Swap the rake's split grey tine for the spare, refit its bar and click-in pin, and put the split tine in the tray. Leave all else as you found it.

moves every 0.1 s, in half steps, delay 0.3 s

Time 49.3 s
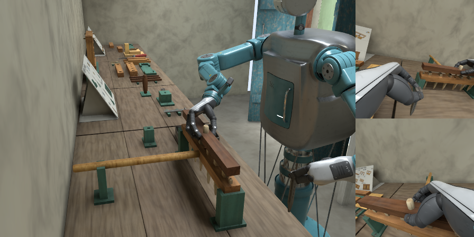C523 R523609473519562424403500477031t516523624i521569626m504569625e537579589 L574610414465558573590500543004t516467625i516441625m507455563e651610442

hold
hold
R501506501499500501500
R503514503498500504500
R503518503
R501516501499500501500
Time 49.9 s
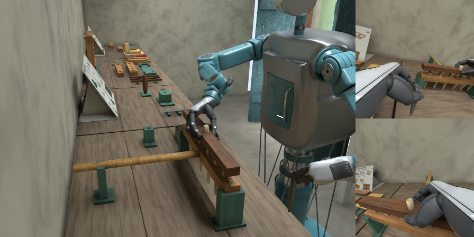C523 R523609473519562424403500477031t516523624i521569626m504569625e537580589 L574610414465558573590500543004t516467625i516441625m507455563e651610442

R500514500
R500512500
R500512500
R500514500
R500514500
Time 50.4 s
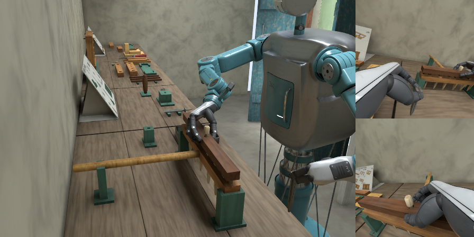C523 R523613474517561423403498477031t516523624i521569626m504569625e538583589 L574610414465558573590500543004t516467625i516441625m507455563e651610442

R500514500
hold
hold
R500500500
hold
